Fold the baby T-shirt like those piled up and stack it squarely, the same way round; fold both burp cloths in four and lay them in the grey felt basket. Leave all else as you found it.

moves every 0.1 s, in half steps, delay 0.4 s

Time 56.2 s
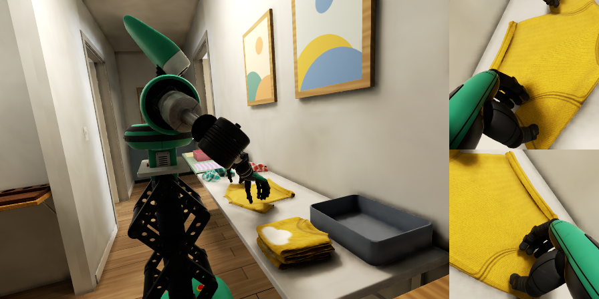C510 R524595474500600500574500568040t515519624i521574625m504574626r488575622l472577609e499519375 L506595540499600500411499546041t515481624i521426626m504425625r488425622l472423609e422519602

R534500526500508500500 L540500494500472500500
R537498527500508500500 L542500495500476500500
R540498526500506500500 L546500496500480500500
R548504526501506498500e523508533 L552506500500484500500e541522478
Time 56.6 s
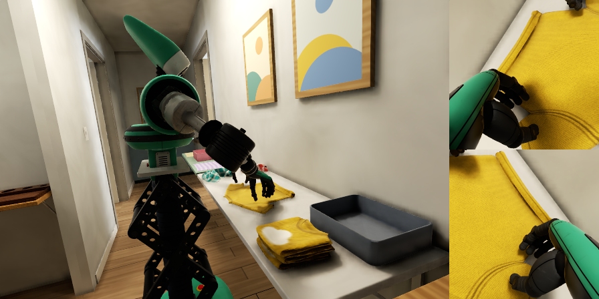C510 R531595480500600500577500564040t515519624i521574625m504574626r488575622l472577609e503523380 L514594538500600500403500522041t515481624i521426626m504425625r488425622l472423609e426527598

R555516531 L561516505503488499500
R556522529500502500500 L560522509503492499500
R548522522500502500500 L552522509500494500500
R531514514501502498500 L534516507
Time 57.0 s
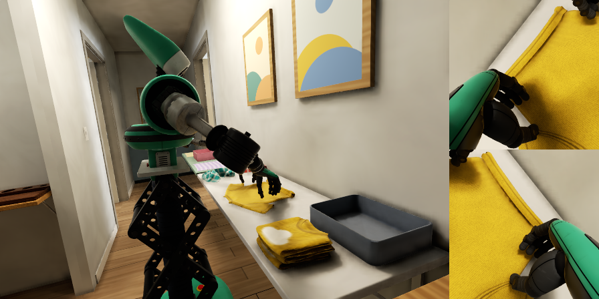C510 R539595485499600500580501560040t515519624i521574625m504574626r488575622l472577609e506526387 L524595537499600499400499505041t515481624i521426626m504425625r488425622l472423609e432535593

R513506506 L514506502
hold
hold
hold
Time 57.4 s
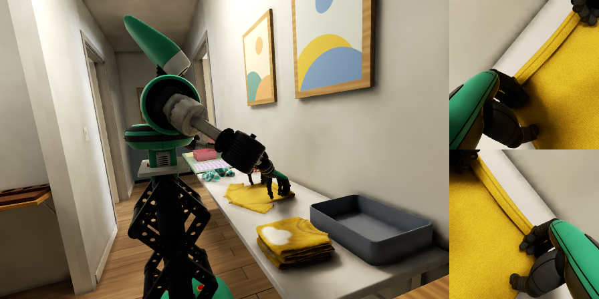C510 R550599491499600500582501558040t515519624i521574625m504574626r488575622l472577609e511529395 L536599539499600499400499499041t515481624i521426626m504425625r488425622l472423609e441539588

R506500502 L506500502
R513500504 L511500504
R519498506 L519498506
R525498508 L525498508
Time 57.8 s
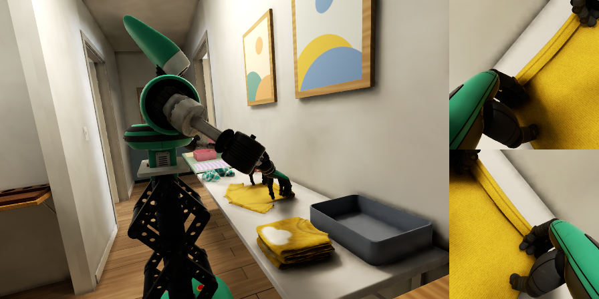C510 R551600491500600500582500558040t515519624i521574625m504574626r488575622l472577609e511530396 L536600539499600500400499499041t515481624i521426626m504425625r488425622l472423609e442539587

R527498509 L527498509
R527500509 L527498509
R527500509 L527500509
R527498509 L527500509
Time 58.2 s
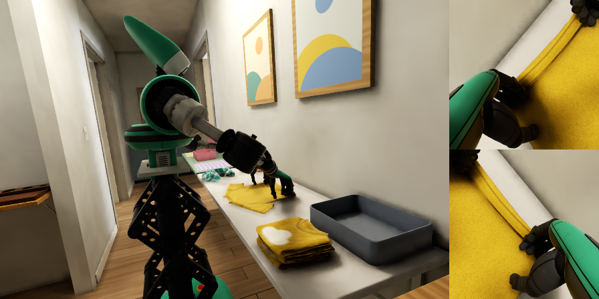C510 R554600492500600500582500558040t515519624i521574625m504574626r488575622l472577609e512530397 L539600540499600499400499499041t515481624i521426626m504425625r488425622l472423609e443540586

R525498508 L527500509
R525500508 L525498508
R527500509e511494516 L525498508
R527498509 L527500509
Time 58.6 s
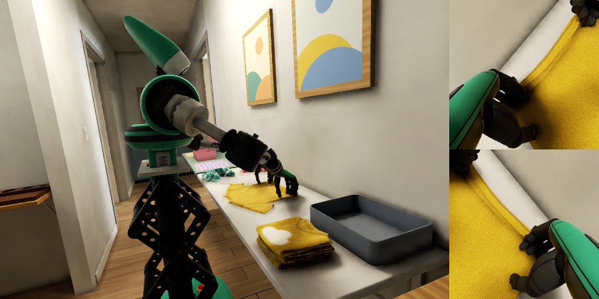C510 R560600494500600500582500558040t515519624i521574625m504574626r488575622l472577609e514530401 L545600542499600499400499499041t515481624i521426626m504425625r488425622l472423609e447539585

R527498507 L527500509
R527498509 L527498509
R527498509 L525498508
R527498509 L524500510
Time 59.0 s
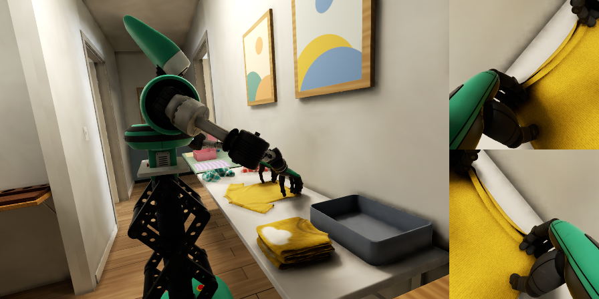C510 R566600496500600500582500558040t515519624i521574625m504574626r488575622l472577609e516529404 L551600544499600499400499499041t515481624i521426626m504425625r488425622l472423609e451539583

R527498509 L527500509
R525500508 L527500509
R521500507 L520498509
R513500504 L515498505
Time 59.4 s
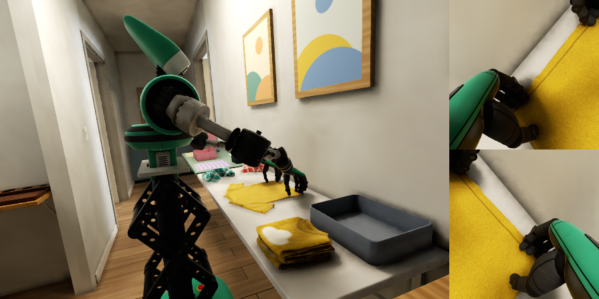C510 R572600498500600500582500558040t515519624i521574625m504574626r488575622l472577609e517529408 L557600546499600499400499499041t515481624i521426626m504425625r488425622l472423609e455539581

R506498502
hold
hold
R500500500
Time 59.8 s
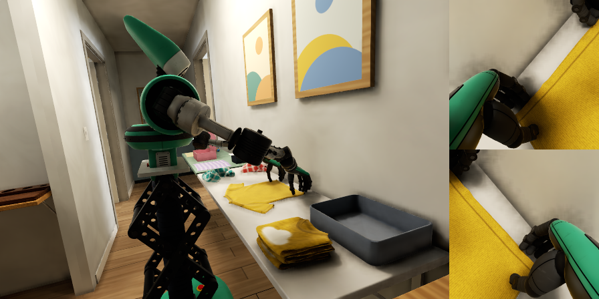C510 R577600500500600500582500558040t515519624i521574625m504574626r488575622l472577609e519529412 L562600548499600499400499499041t515481624i521426626m504425625r488425622l472423609e459538579

R500498500t500503500i500499500m500496499r500497500l500498500 L500498500t500497500i500504499m500503500r500503500l500504500
R496490499500498500500t500505500i500496500m500495499r500495500l500496500 L499492502501506498500t500495500i500505499m500505500r500505500l500505500e501490511
R490478499500494500500m500496500l500496500 L497482501501512498500i500504500m500505500
R484468499498490499500t500499500i500499500m500501500l500497500 L495474503503520499500t500491498i500505499m500502499
R477462499498486499500t501508499i500497500m500498500 L493472502503526499500t500499500i500501500m500501500
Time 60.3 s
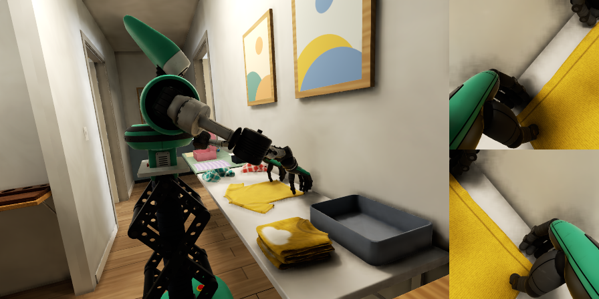C510 R577599500500600500582500558040t515519624i521574625m504574626r488575622l472577609e519529413 L562600548499600499400499499041t515481624i521426626m504425625r488425622l472423609e460538578

R468468502500482500500t500501500i500499500m500499500 L494480504500528500500t500493499i500504500m500502500
R461478504499482502500t500505499i500498500m500498500 L494488504500528500500t501485496i500508498m500505499
R453484508499480502500t499497500m500501500e500486481 L494494504500528500500t500502500i500499500m500500501
R446484512499478502500e499486483 L495496503500530500500t499508502m500498501
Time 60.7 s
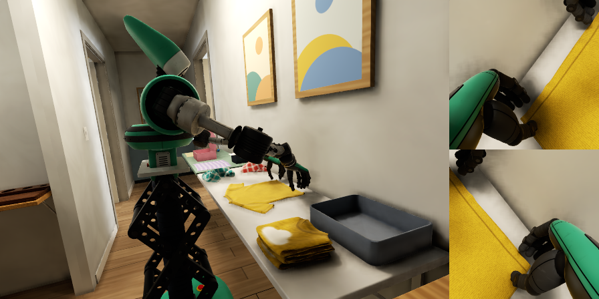C510 R575594500500600500578500562033t515523624i521571625m504571625r488570622l472572609e519527410 L562596548501600501401500511027t515473623i521432625m504430625r488430622l472428609e459535581

R437486517500476500500i500500501e498492487 L496496505500532500500t499511503
R430488521502476501500 L494498504500532500500m500499500
R424490526501476503500m500499500 L495498503500530500500
R423490529499476502500 L496496505500530500500
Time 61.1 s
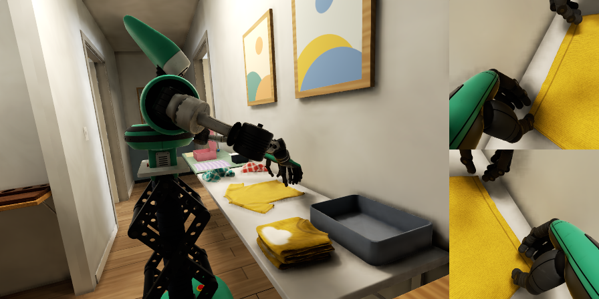C510 R565589501500600499568500573028t515526624i521569625m504569625r488570622l472572609e519524405 L561593549501600501405500532019t516468622i521435624m504432625r488430622l472428609e459532584

R424492534500474500500 L495498503499530502500
R424494534500474500500 L495500503499528502500
R427494537499474502500 L497500503500526500500
R432496541499476502500 L497498501500522500500
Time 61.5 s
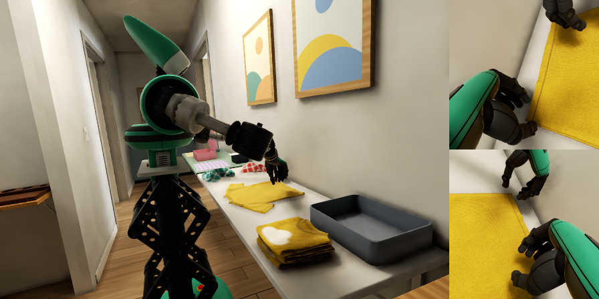C510 R550587506500600500554500584030t515524624i520569626m504569625r488570622l472572609e519523403 L560593550501600501415501553030t515476625i521431625m504431626r488430622l472428609e460530585

R439498545500476500500e512504535 L497498501500520500500
R442502548500476500500 L497500501500518500500
R443504557500476500500 L497502501500518500500
R441506563500476500500 L498500499500518500500
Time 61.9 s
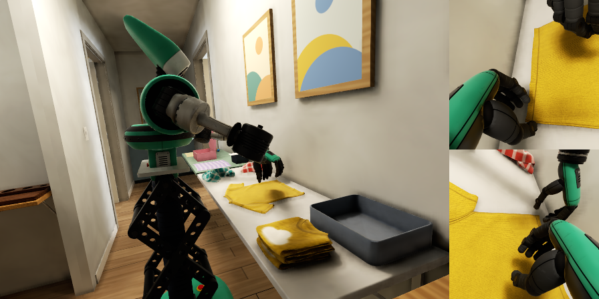C510 R534585514500600500537500593030t515524624i520569626m504569625r488570622l472572609e519525406 L559593550501600500428500570030t515476625i521431625m504431626r488430622l472428609e462530584

R442510567499476502500 L496502501500516500500
R443512570500476500500 L496504501500514500500
R450516570500478500500 L498508499500512500500
R457520561500482500500e493506567 L500508500500508500500
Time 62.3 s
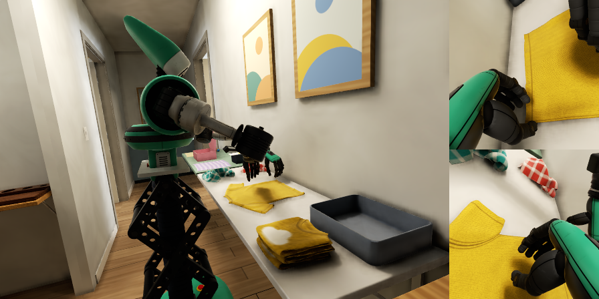C510 R521586526501600500519500598030t515524624i520569626m504569625r488570622l472572609e521527416 L558593550501600500439501579030t515476625i521431625m504431626r488430622l472428609e464530582

R465528549502486501500e489508553 L500514500500504500500
R474536540502490501500e484514541 L498520499500502500500
R483544526e484518530 L499524497
R491542514 L500524500
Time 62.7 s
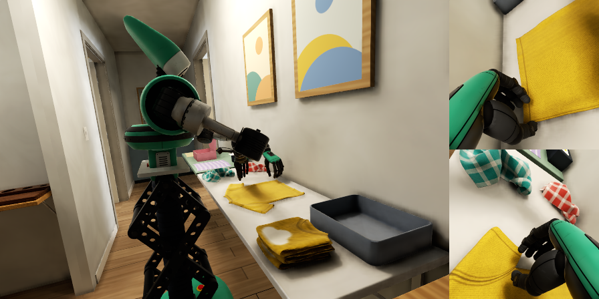C510 R509589541500600499502501600030t515524624i520569626m504569625r488570622l472572609e521530431 L558594550501600500447501585030t515476625i521431625m504431626r488430622l472428609e466530581

R496526505 L500514500
R499506502503498499500 L500504500
hold
R500500500500500500500
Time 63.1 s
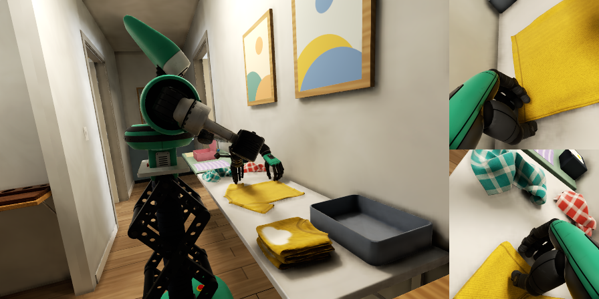C510 R504598548500600499496501600030t515524624i520569626m504569625r488570622l472572609e518532442 L558599550501600499449501586030t515476625i521431625m504431626r488430622l472428609e467531579

hold
hold
R501502498 L500502500
R501504498 L500504500
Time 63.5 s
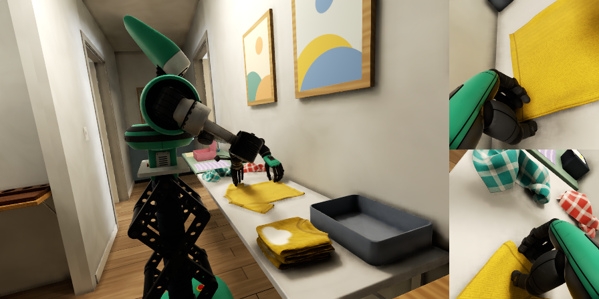C510 R504600549500600500495500600030t515524624i520569626m504569625r488570622l472572609e517534442 L558600550501600500449501586030t515476625i521431625m504431626r488430622l472428609e467532578

R500506500 L500506500
R498506499i501501499 L500506500
R499508497 L498508499i500499501
Rt501501501
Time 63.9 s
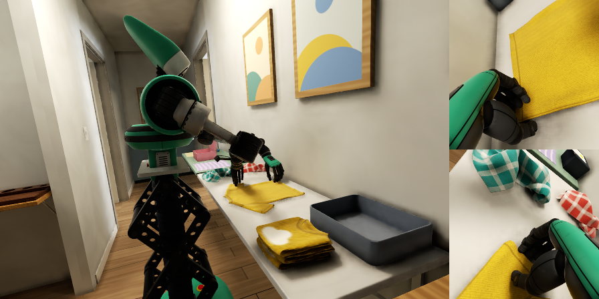C510 R504600549500600500495500600030t515524624i520569626m504569625r488570622l472572609e517534442 L558600550501600500449501586030t515476625i521431625m504431626r488430622l472428609e467532578

Rt501500501r500498500l500498500 L499508502i500498501
Rt502505500i500497500m500499500r500494500l500494500 L499508502
Rt502511497i499494499m500496499 Li500497500m500499500
Rr500496500l500496500
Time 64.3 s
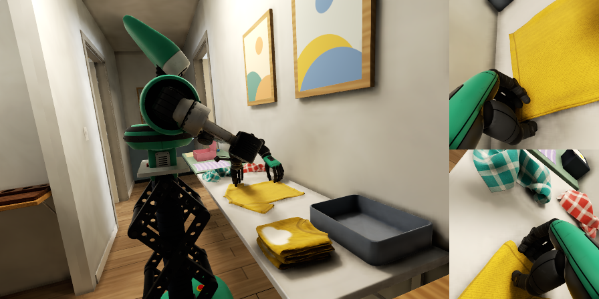C510 R503600549500600500495500600030t514524624i521569625m504569625r488570622l472572609e516534443 L558600550501600499449501586029t515476625i521432625m504431625r488430622l472428609e467532577

R502506501t501506499i500497500r500497500l500497500 Li501496501
Rt500499501i500500501 Lm500498501
Rt500496502i500501501m500500501
Rr500498500l501498500 Li500496501
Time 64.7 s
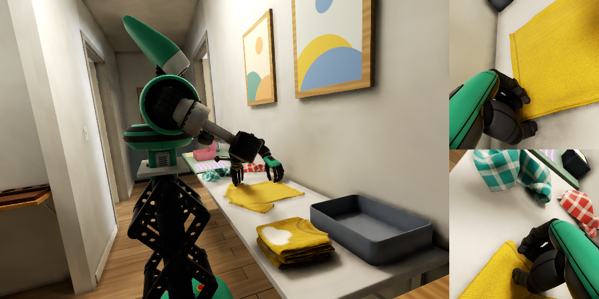C510 R503600549500600500495500600020t515530623i521565624m504567625r488565622l472567609e516534443 L558601550501600499449501586029t515476625i521432625m504431625r488430622l472428609e467532577

hold
Rt500498501i500500501m500498500r500498500l500498500 Lt500497499i500500501m500501500r500502500l500502500
Rt501509498i500494499m500495499 Lt500494500i500505500m500505500r500505500l500505500
Rt502522492i500487496m500492497r500498500l500498500 Li500505500l500505500
R503508499t504533484i499481492m500489496r499498500l500498500 Li500506500m500505500r500505500l500505500
Rt503526487i499485494m500491497r499497500l500497500 Lt500496500i500506500m500505500r500505500l500505500
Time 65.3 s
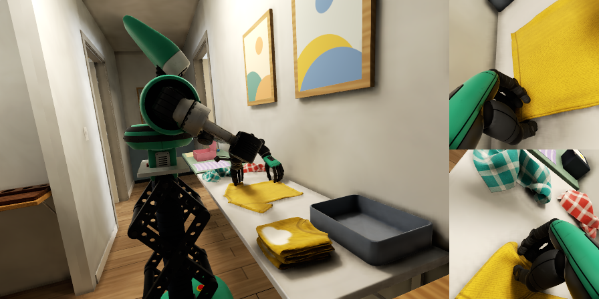C510 R503600549500600500495500600017t515533623i521564625m504565625r488561622l473563609e516534443 L558600550501600499449502586030t515476625i521432625m504430625r488430622l472428609e467532577

Lt500495500i500506500m500505500r500505500l500505500
Rt504523488i500484494m501494498r500497500l500498500 Lt500495500i500506500m500505500r500505500l500505500
R502506501t504524487i500482494l500497500 Lt500495500i500506500m500505500r500505500l500504500
Ri500482493m501493497r500497500 Lt500495500i500506500m500505500r500505500l501504500
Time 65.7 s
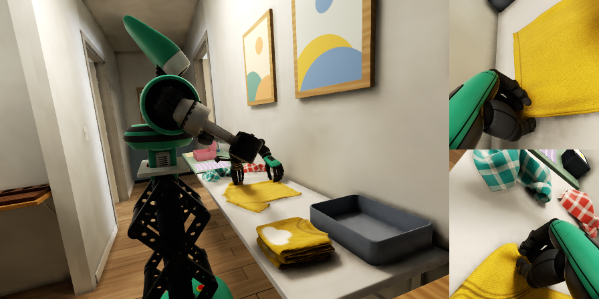C510 R504601549500600500495500600000t516544620i520558623m504556622r487559622l472561609e516534443 L558600550502600499449502586019t515470625i521437626m504436625r488436622l472434609e467532577

Rt504525486i500481493m500492497l500497500 Lt500495500i500506500m500505500r500505500l501505500
Rt504526486i500481492r500498500 Lt500495500i500506499m500505500r500505500
Rm500492497r500498500 L496508505t500494500i500507498m500505500r500505500l500504500
Rt504526486i497481492m500491497l501498500 Lt500491499i500503499m500506500r500505500l500504500
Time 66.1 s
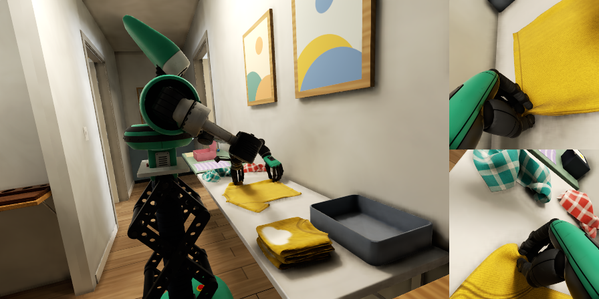C510 R504601549500600500495500600000t515544621i520557624m505556623r487556622l472557609e516534443 L558600550501600499449502586006t515464625i521444626m504443625r488442622l472440609e467532577

R499506497r500498500 Lt500496498m500506499r500505500l500504500
Rt504526485m501490496 Lt501490497i499505498m500502499l500506500
Rt504527485i495481492r500498500l500498500 Lt502475490i498514494m500505496l500504500
Lt505461482i498521491m501508495
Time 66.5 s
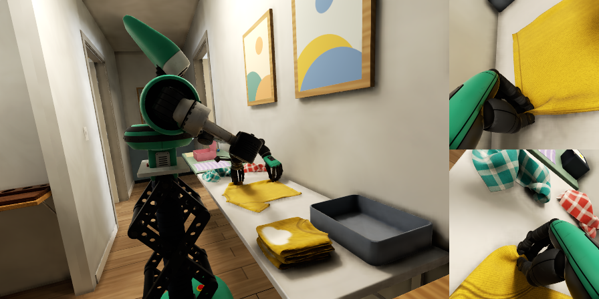C510 R504601549500600500495500600000t516546620i524556624m504555624r487553622l472555609e516534443 L558600550501600499449501586000t515463626i522448626m504447626r488449622l473445609e467532577

Rm501490495 L499508502t506456476i498524488m501511494
Rt504527484i491485493m501489495r500499500l500499500
hold
Ri492484492 Li498525488
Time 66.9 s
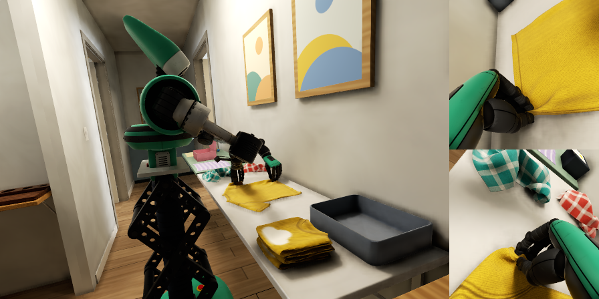C510 R504600549500600500495500600000t516546621i528553624m504555625r487551622l473553610e516534443 L558600550501600499449501586000t514462626i521448626m504449625r488453622l472451609e467532577

Ri495481491
hold
hold
hold
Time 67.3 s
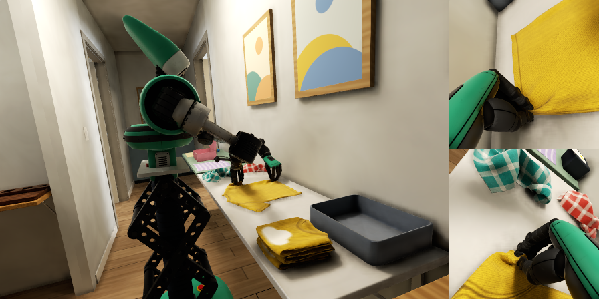C510 R503600549500600500495500600000t515547621i524554625m505555625r487550622l472552610e516534443 L558600550501600499449501586000t515460625i521447626m502451625r488453622l472451609e467532577

hold
hold
R504506499
hold
Ri497480490
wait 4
R501500496 L497504501501500503500
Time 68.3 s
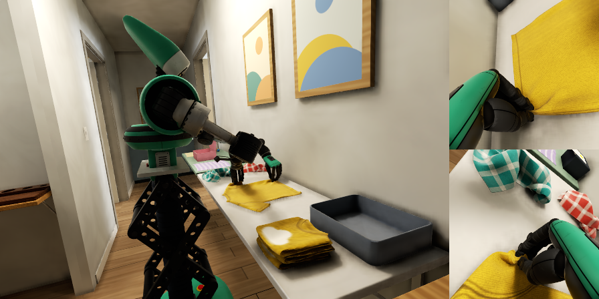C510 R503600549500600500495500600000t515547621i523555625m505556625r487550622l472551610e516534443 L558600550501600499449501586000t515460625i521448626m502451625r488453622l472451609e467532577

R503492492500498500500 L498500499503502503500
R503480491502494501500 L501494498505502504500
R502470488504492499500 L501488496505502504500t505458477
R505470485504494499500 L501486496505504504500
R506472483504494501500 L499486496
R506478481504492501500 L502488494503502503500
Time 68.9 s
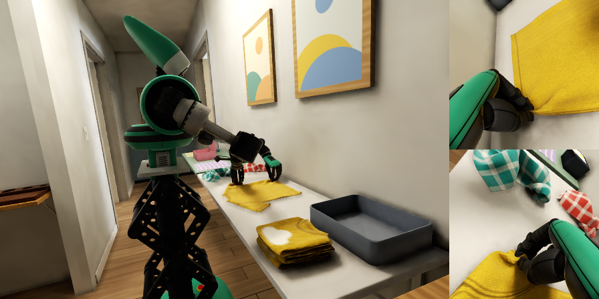C510 R504600548500600500495500600000t515547621i524555625m505556625r487550622l472551610e517534442 L558600550500600500449500586000t515460625i521448626m502451625r488453622l472451609e468532577

R505482478504492501500 L502490494505502504500
R508484477504494501500 L503492492506504502500
R509484473506494502500 L503494492506504502500
R507484471506492502500 L503494491505502504500
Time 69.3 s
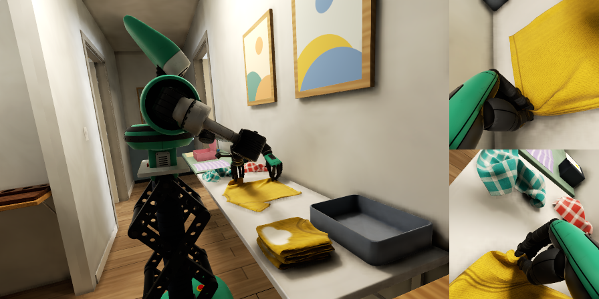C510 R505594545500600503490497599000t515547621i524555625m505556625r487550622l472551610e519531437 L558598549498600504451496587000t515459625i521447626m502451625r488453622l472451609e469530577

R510486470506492502500 L503494491505502504500
R510488470506494502500 L503494491506502502500
R511492468506494502500 L503496491506502502500
R510494470506492502500 L502496488506502502500
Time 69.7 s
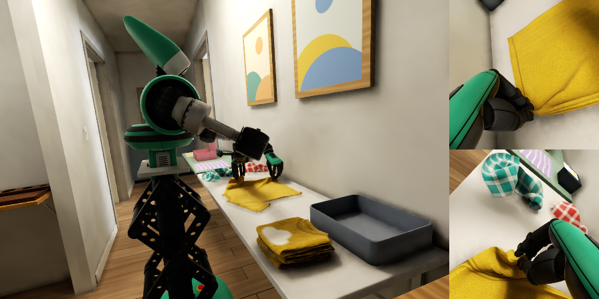C510 R506590540499600507484493599000t515547621i524555625m505556625r487550622l472551610e521529430 L558596548496600508453491588000t515459625i521447626m502451625r488453622l472451609e471529576

R508496469506492502500 L502498488505502504500
R510500470506494502500 L503498491505502504500
R510504470506492502500 L503500491506502502500
R510506470505492504500 L503502491506502502500
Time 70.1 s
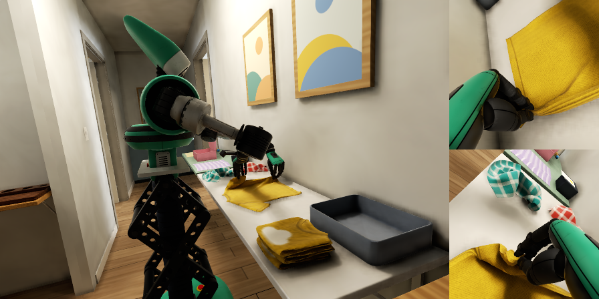C510 R509587534498599512479488597000t515547621i524555625m505556625r487550622l472551610e522527422 L559595546494599512455487588000t515459625i521447626m502451625r488453622l472451609e473528575

R508510469505492504500 L504504489506502502500
R510512470506492502500e494496473 L504504489505504504500
R510514470506492502500e494498475 L504504489505504504500
R509516472506492502500 L503504491506502502500
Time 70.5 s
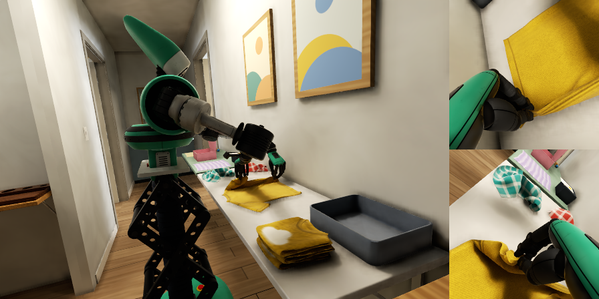C510 R511587527496599516474483595000t515547621i524555625m505556626r487550622l472551610e521526415 L559595544492598516456482588000t515459625i521447626m502451625r488453622l472451609e475527573

R509516473505492504500 L503506492508502503500
R509516473505492504500 L503506491506504502500
R508518475506492502500 L503506491506504502500
R506522477506490502500 L503506492506504502500
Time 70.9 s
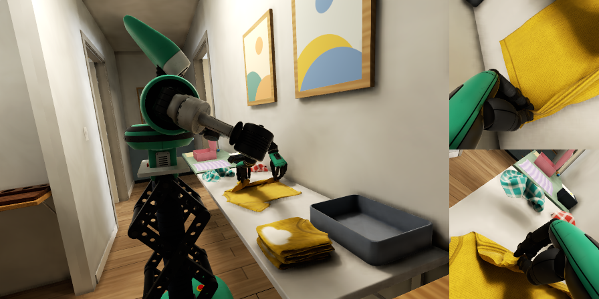C510 R513590521494598520469479593000t515547621i524555625m505556626r487550622l472551610e520525408 L560596542490597520459478588000t515459625i521448626m502451625r488453622l472451609e478526570

R505522478503490503500 L503506492506504502500
R505518485503492503500 L500508494504504501500
R506514489 L499506496
R500510494500498500500 L501504498
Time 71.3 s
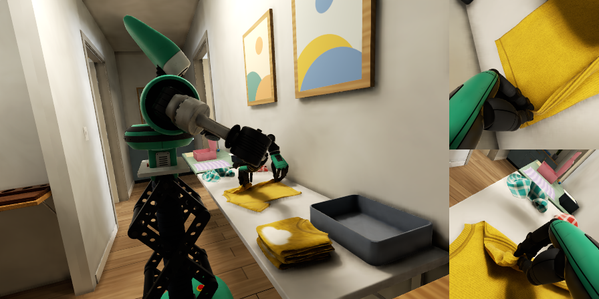C510 R515593515491597524464474590000t515547621i524555625m505556626r487550622l472551610e517528404 L561597540489596525461473588000t515458625i521447626m502451625r488453622l472451609e480526566

hold
hold
R500498500
hold
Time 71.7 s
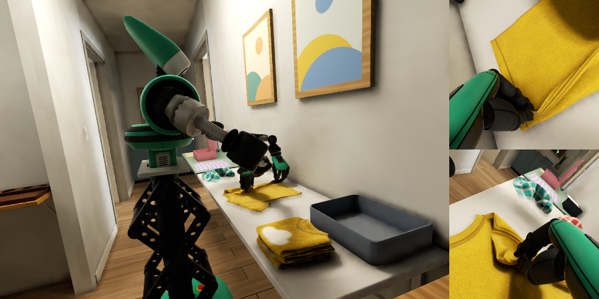C510 R516597511487596526459471587000t515547621i524555625m505556626r487550622l472551610e514530403 L561598539488595528464470588000t515458625i521447626m502451625r488453622l472451609e482525564

hold
R499500502
R496500505502498501500 L501498498
R495500509 L501498496
R495500509500496500500 L502498494
R494500511500496500500 L503500492
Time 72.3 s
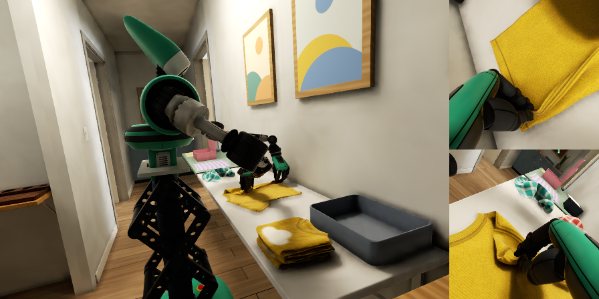C510 R516598511488596526459471587000t515547621i524555625m505556626r487550622l472551610e514530403 L561599539488595528464470588000t515458625i521447626m502451625r488453622l472451609e482525564

R492500510500496500500 L503500492
R492500510500496500500 L502498494
R494500511 L501498496
R495500509500498500500 L499500496
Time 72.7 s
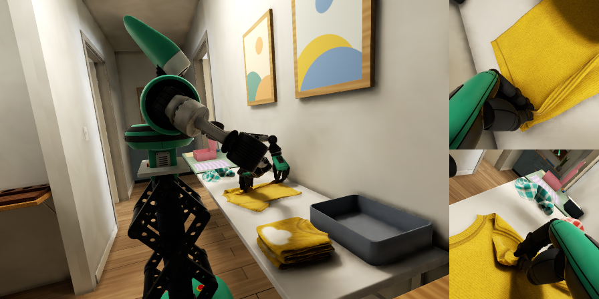C510 R515598513487596526458471586000t515547621i524555625m505556626r487550622l472551610e514531404 L561598538488595528464470588000t515458625i521448626m502451625r488453622l472451609e482525563

R496498505 L499500496
R497498503502498501500
hold
R500500500500500500500
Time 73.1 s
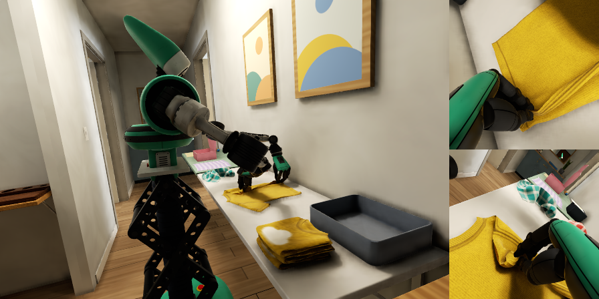C510 R514598515486596526455471585000t515547621i524555625m505556626r487550622l472551610e515532407 L562598537488595528464470588000t515458625i521448626m502451625r488453622l472451609e483525562

hold
R500500500
Rt505526485i496481491 Li497525488
R500500500497500497500t503516492i496488494m499494496r500504500l499504500 L499498502496500499500t504472486i498514494m502503497r499496500l499494501
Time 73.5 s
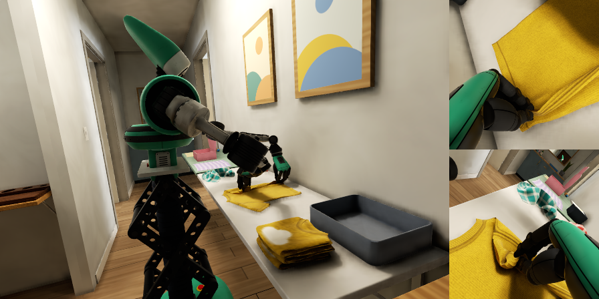C510 R513598516486595527454470584000t515547621i524555625m505556626r487550622l472551610e515532407 L562598536488595528464470588000t515458625i521448626m502451625r488453622l472451609e483525562

R499498502491502495500t501495501i498503499m499505499r500511500l499513501 L501496504492500497500t501498497i499496499m502487502r499485501l498487501
R499496504489502494500t502479504i501512500m500512500r500516501l500518500 L501498504491500497500t500517499i500485500m501481501r499474502l499480501
R497496503491502495500t502475504i500513500m501512500r501511500e516480509 L501498504489500494500t501522500i501482499m501483500r500482500l501481499
R497498501491502495500t501479502i500511500m500509500r501509500 L499496502489500494500t500521501i501484499m501488499r501490499l503492499
R499498502489504494500t500492501i500504500m500503500r500506499l501504499 L499498502491500495500t500508500i500493499m501495500l501495499
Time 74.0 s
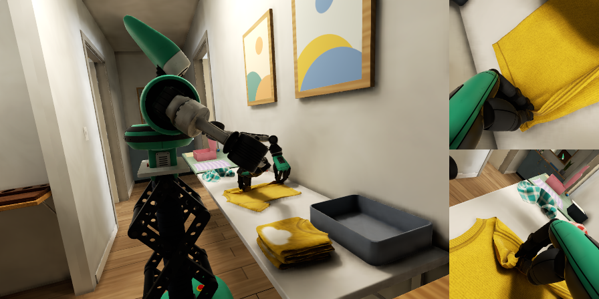C510 R513598516487596525454471584000t514547620i520556625m504556626r487550622l472552610e515532408 L562598536489596527464471589000t515458625i521447626m502450625r488452622l472450609e482525562

R499498502489504494500t500499500 L499498504491500497500i500499500
R499496502491502495500 L499498502489500496500t500499500
R499496502491502495500 L499498504489500496500l500499500
R497498501489502496500 L501498504491500495500
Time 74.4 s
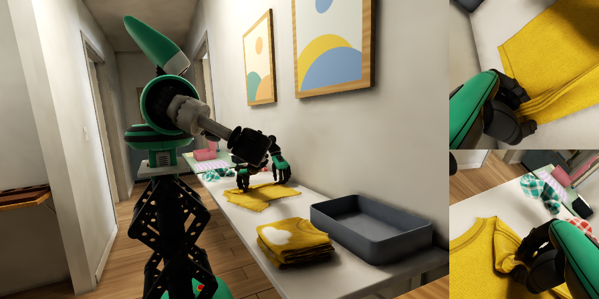C510 R513598516491598518455479587029t515525624i521569625m504569625r488566622l472570610e518528409 L562598537492598519463479591032t515477624i521429626m504430625r487430622l472429609e480527565

R499496502489502496500 L501498504491500495500
R499498502491502495500 L499498502491500497500
R499498502 L499498502492500497500
hold
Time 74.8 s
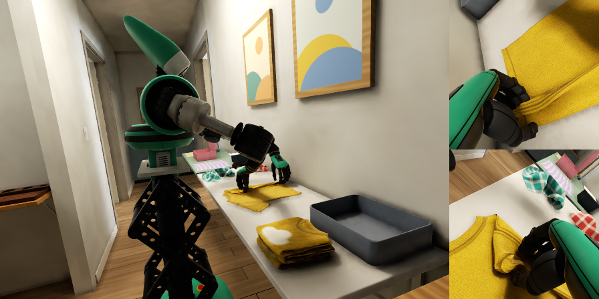C510 R513597516495599511456488589031t515524624i521570625m504569625r487570621l473572609e520526412 L562598537495599511462488592035t515478624i521428626m504428625r488429622l472427609e479528567

hold
hold
R499502496496500499500 L501500496498500499500
R499504491494500498500 L504502493496500499500
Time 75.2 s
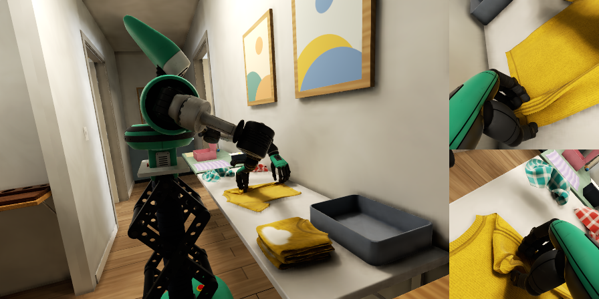C510 R513597517498600505457495590031t515524624i521570625m504569625r487570621l473572609e522524414 L562597538498600505462495592035t515478624i521428626m504428625r488429622l472426609e477529568

R498504487494500498500 L506502489494500498500
R500506481492500497500 L506502487494502498500
R501504477 L506502487
R505502478 L506500487
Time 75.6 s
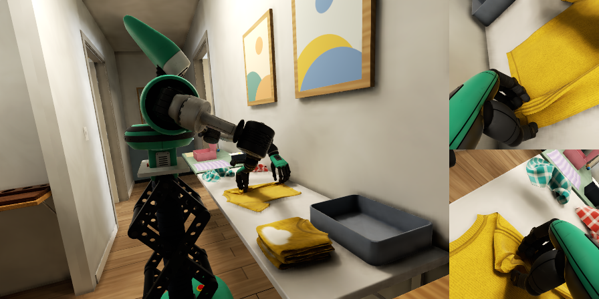C510 R513597516499600503457496590031t515524624i521570625m504569625r487570621l473572609e522524414 L563597537498600504462496592035t515478624i521428626m504428625r488429622l472426609e477529568

R507502479 L504500487
R505500478 L504500487
R505500478 L506502487
R505500478 L506500487
